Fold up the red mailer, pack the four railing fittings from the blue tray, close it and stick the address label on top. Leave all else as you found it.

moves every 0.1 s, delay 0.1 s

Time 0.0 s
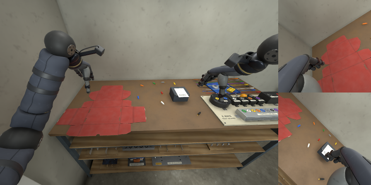C536 R575564343500600500478500597096t515488623i521606624m504606625r487607622l472604602e631536260 L441565360500600500523500403096t515512623i521394624m504394625r487393622l472396602e411575296 E487536

hold
E508499
E528497
E557495
E589492
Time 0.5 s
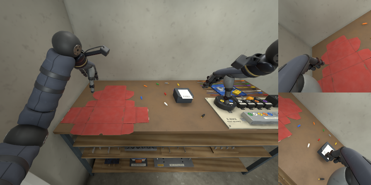C535 R585565335500600500487500599096t515488623i521606624m504606625r487607622l472604602e634536247 L454565365500600500513500401096t515512623i521394624m504394625r487393622l472396602e417576304 E492535

E617489
E640486
E654485
E659485
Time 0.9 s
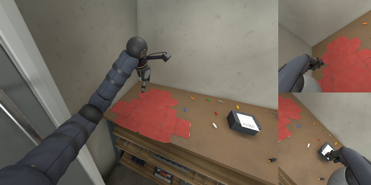C532 R628566273500600500541500591096t515488623i521606624m504606625r487607622l472604602e622537173 L532566368500600500459500409096t515512623i521394624m504394625r487393622l472396602e468577335 E524532

E654485
E639487
E617489
E587492
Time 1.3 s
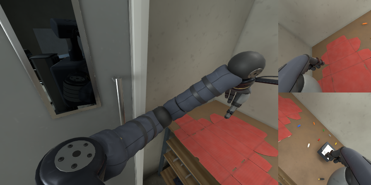C529 R629567189500600500587500550096t515488623i521606624m504606625r487607622l472604602e566538111 L606567322500600500414500450096t515512623i521394624m504394625r487393622l472396602e536578332 E559529

E553495
hold
hold
hold
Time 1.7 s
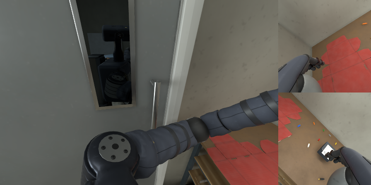C528 R620567166500600500594500534096t515488623i521606624m504606625r487607622l472604602e544539100 L622568301500600500406500466096t515512623i521394624m504394625r487393622l472396602e554578323 E570528

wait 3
E499500
E486504
E459511
E426520
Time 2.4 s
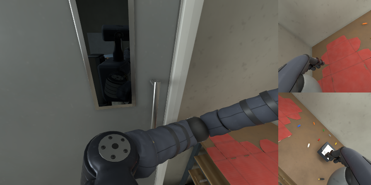C528 R623567172500600500592500538096t515488623i521606624m504606625r487607622l472604602e551539103 L618567307500600500408500461096t515512623i521394624m504394625r487393622l472396602e549578326 E567529

E394529
E370535
E358539
E359539
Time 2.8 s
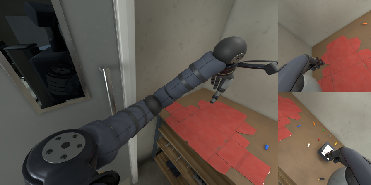C536 R635564241500600500562500578096t515488623i521606624m504606625r487607622l472604602e605536145 L565565356500600500438500422096t515512623i521394624m504394625r487393622l472396602e495575339 E538537

E373535
E399528
E434518
hold
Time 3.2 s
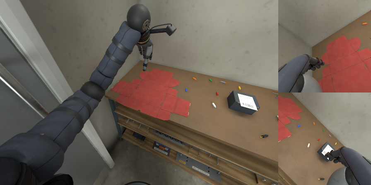C544 R614562303500600500519500598096t515488623i521606624m504606625r487607622l472604602e632533204 L499562374500600500481500402096t515512623i521394624m504394625r487393622l472396602e445572327 E511544

hold
hold
hold
hold
hold
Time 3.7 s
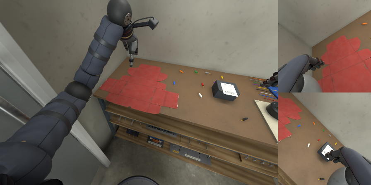C545 R611561309500600500515500599096t515488623i521606624m504606625r487607622l472604602e633533211 L492562374500600500485500401096t515512623i521394624m504394625r487393622l472396602e441572325 E508545

hold
B500500497
B500500490
B500500479
R501500499 B500500469
L502500499 B500500460
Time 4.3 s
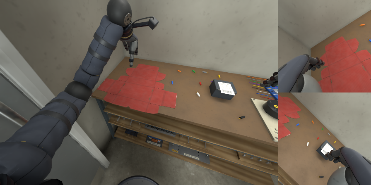C545 R611561309500600500515500599096t515488623i521606624m504606625r487607622l472604602e633533209 L493562374500600500485500401096t515512623i521394624m504394625r487393622l472396602e442572325 E508545

B500500452
R501500499 B500500444
L501499500 B500500438
B500500432
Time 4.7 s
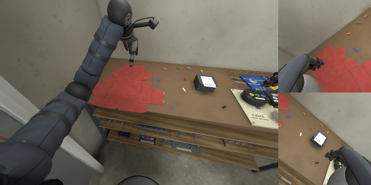C545 R611561309500600500515500599096t515488623i521606624m504606625r487607622l472604602e633533207 L493562374500600500486500401096t515512623i521394624m504394625r487393622l472396602e444572326 E508545

R500500499 B500500427
B500500423
B500500420
R500499499 L500500499 B500500419
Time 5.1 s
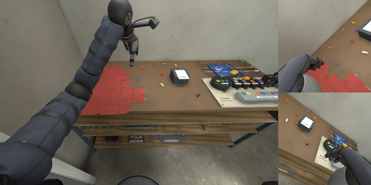C545 R611561309500600500515500599096t515488623i521606624m504606625r487607622l472604602e633533206 L493562374500600500485500401096t515512623i521394624m504394625r487393622l472396602e444572326 E508545

B500500419
B500500419
B500500421
B500500425
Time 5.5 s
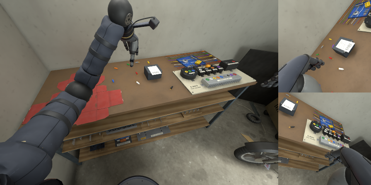C545 R611561309500600500515500599096t515488623i521606624m504606625r487607622l472604602e633533207 L493562374500600500485500401096t515512623i521394624m504394625r487393622l472396602e444572326 E508545

B500500429
R499500500 B500500434
B500500441
B500500449
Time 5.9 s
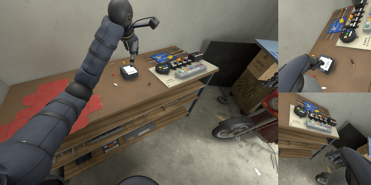C545 R611561309500600500515500599096t515488623i521606624m504606625r487607622l472604602e633533208 L493562374500600500485500401096t515512623i521394624m504394625r487393622l472396602e443572326 E508545

L498500500 B500500457
B500500465
R498499501 B500500475
B500500484
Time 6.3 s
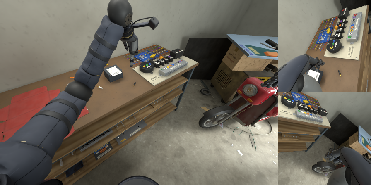C545 R611561309500600500515500599096t515488623i521606624m504606625r487607622l472604602e633533210 L493562374500600500485500401096t515512623i521394624m504394625r487393622l472396602e442572325 E508545

R499500501 L498500501
R499500501 B507500499
B520500501
B534500501
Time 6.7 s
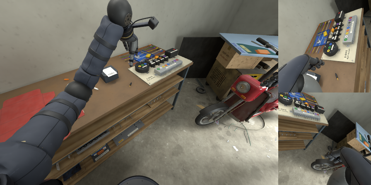C544 R611561309500600500515500599096t515488623i521606624m504606625r487607622l472604602e634533214 L493561374500600500485500401096t515512623i521394624m504394625r487393622l472396602e441572328 E508545

B545500501
B554500500
B559500500
B562500500
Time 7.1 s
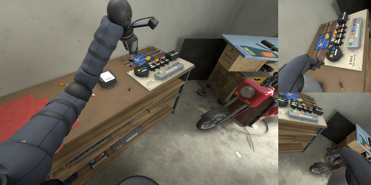C545 R611561309500600500515500599096t515488623i521606624m504606625r487607622l472604602e634533214 L492562374500600500486500401096t515512623i521394624m504394625r487393622l472396602e441572328 E508545

B560500500
B556500500
B548500500
B538500500
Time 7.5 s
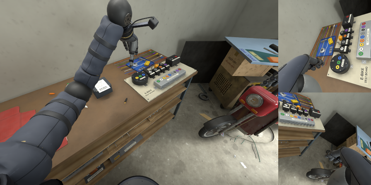C545 R611561309500600500515500599096t515488623i521606624m504606625r487607622l472604602e633533213 L492562374500600500486500401096t515512623i521394624m504394625r487393622l472396602e441572326 E508545

B524500500
B510500501
L499497495 B502500504
B499500512
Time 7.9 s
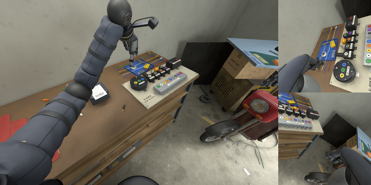C545 R611561309500600499515501599096t515488623i521606624m504606625r487607622l472604602e633533211 L492562374500600500485500401096t515512623i521394624m504394625r487393622l472396602e440572324 E508545

B499500521
R499501503 B499500531
L498502502 B499500539
B498500548
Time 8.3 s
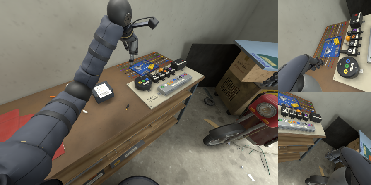C545 R611561309500600500515500599096t515488623i521606624m504606625r487607622l472604602e633533213 L492562374500600500486500401096t515512623i521394624m504394625r487393622l472396602e439572324 E508545

R498499499 L498499499 B498500554
B498500561
B498500567
L499500501 B498500572
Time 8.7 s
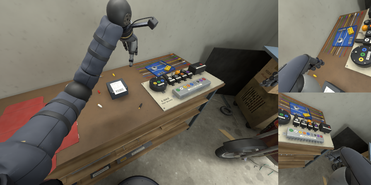C544 R610561309500600500515500599096t515488623i521606624m504606625r487607622l472604602e633533215 L492562374500600500485500401096t515512623i521394624m504394625r487393622l472396602e438572323 E508545

B497500576
R499499500 B497500579
B497500581
L499500499 B497500582
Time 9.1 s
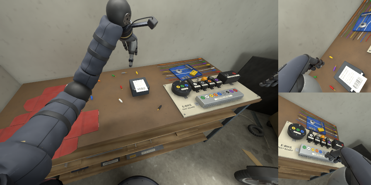C545 R610561309500600500515500599096t515488623i521606624m504606625r487607622l472604602e633533216 L492562374500600500486500401096t515512623i521394624m504394625r487393622l472396602e437572323 E508545

B497500582
B498500582
B498500580
B497500576
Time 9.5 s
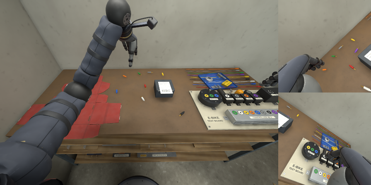C545 R610561309500600500515500599096t515488623i521606624m504606625r487607622l472604602e633533216 L492562374500600500486500401096t515512623i521394624m504394625r487393622l472396602e437572323 E508545

B497500572
L501499499 B498500567
R500500499 B498500561
B498500554
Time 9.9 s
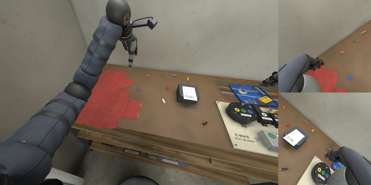C545 R610561309500600500515500599096t515488623i521606624m504606625r487607622l472604602e633533215 L492562374500600500485500401096t515512623i521394624m504394625r487393622l472396602e438572323 E508545

B498500547
R501500499 L501500499 B499500539
B499500530
R501500499 B499500521
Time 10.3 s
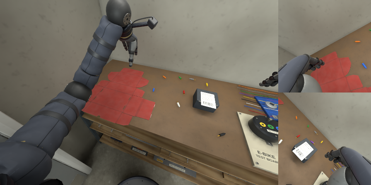C545 R611561309500600500515500599096t515488623i521606624m504606625r487607622l472604602e634533213 L492562374500600500485500401096t515512623i521394624m504394625r487393622l472396602e440572324 E508545

L501500500 B499500512
R501500498 L502499500
hold
hold
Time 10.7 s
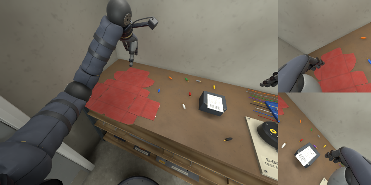C545 R611561309500600500515500599096t515488623i521606624m504606625r487607622l472604602e633533211 L493562374500600500485500401096t515512623i521394624m504394625r487393622l472396602e441572325 E508545

hold
L499500500
hold
hold
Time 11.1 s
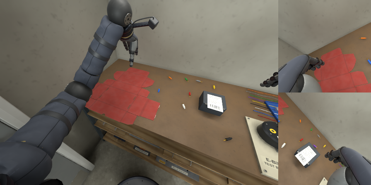C545 R611561309500600500515500599096t515488623i521606624m504606625r487607622l472604602e633533211 L493562374500600500485500401096t515512623i521394624m504394625r487393622l472396602e441572325 E508545

hold
Ri499500500m500496500
Ri497500500m500476497r500484501l500495502
Ri496500500m501449480r500456492l502471507
Ri495500500m502445456r502438465l506442491
Rm502466457r503453448l507442463
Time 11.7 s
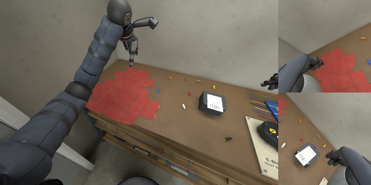C545 R611561309500600500515500599082t515488623i518605624m505566614r487574619l473585608e633533211 L492562374500600500485500401096t515512623i521394624m504394625r487393622l472396602e441572325 E508545

Rm501488474r502479458l505468455
Rm501498492l501493470
Rm500499495l500501487
Rr500500498
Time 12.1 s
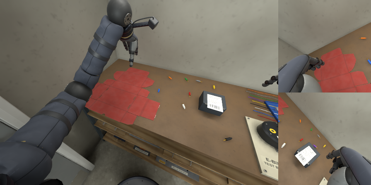C545 R611561309500600500515500599071t515488623i515605624m506543578r490539570l478539564e633533211 L492562374500600500486500401096t515512623i521394624m504394625r487393622l472396602e441572325 E508545

Rr500500498l500501497
R501500501l500500499
R502501503501499500500r500500498
R504502506501498501500e504512505
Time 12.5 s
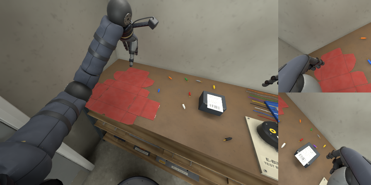C545 R611561309500600500514500599071t515488623i515605624m506543575r490539568l478539560e633534211 L492562374500600500486500401096t515512623i521394624m504394625r487393622l472396602e441572325 E508545

R507503508502497501500r500501499e505518508
R509505511502496501500r500501499e506522510
R510507514503495501500e506525512
R509510517503494501500e506530515
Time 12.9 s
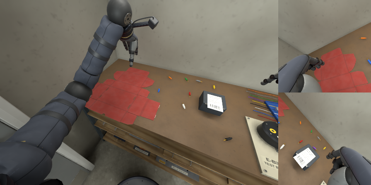C545 R614563313498600503509497600071t515488623i515605624m506543575r490540566l478539560e636543216 L492562374500600500485500401096t515512623i521394624m504394625r487393622l472396602e441572325 E508545

R509512520503493501500e505533518
R508515523503492501500e504536523
R506519526503491501500
R503521529503490500500
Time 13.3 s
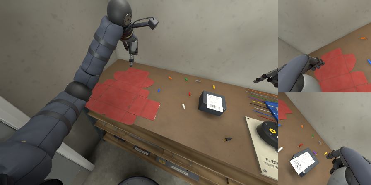C545 R618569323496600507498493600071t515488623i515605624m506543575r490540566l478539560e637558226 L492562374500600500485500401096t515512623i521394624m504394625r487393622l472396602e441572325 E508545

R499524532503489500500
R493526535503487500500e490538539
R486528537502486499500e486538541
R479530539502486498500e481536544
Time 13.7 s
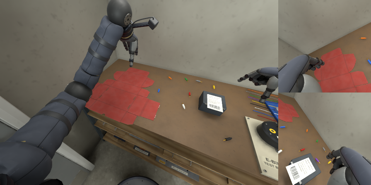C545 R616580337494599510480489597071t515488623i515605624m506543575r490540566l478539560e633574242 L492562374500600500486500401096t515512623i521394624m504394625r487393622l472396602e441572325 E508545

R472529541502485498500e477531546
R464528541502483497500e472528547
R458526540502482496500e469523547
R452523538502481496500e465520545
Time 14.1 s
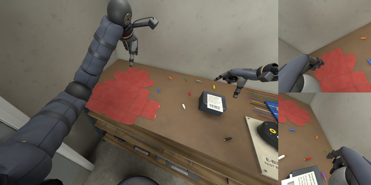C545 R603592355495599511457488589071t515488623i515605624m506543575r490540566l478539560e622587263 L492562374500600500486500401096t515512623i521394624m504394625r487393622l472396602e441572325 E508545

R447520536503481496500e463516543
R443517533503481495500e461511541
R441513529503481494500e460507538
R440510524503481494500e460504534
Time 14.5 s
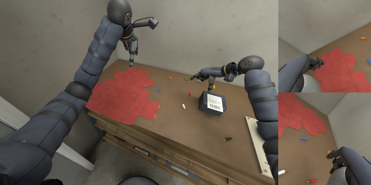C545 R581601370498599513432489573071t515488623i515605624m506543575r490540566l478539560e605591281 L492562374500600500486500401096t515512623i521394624m504394625r487393622l472396602e441572325 E508545

R441508520503481494500e461501530
R444505516503482494500e462499526
R448502513503484494500e465497522
R453501510503486495500e468496518
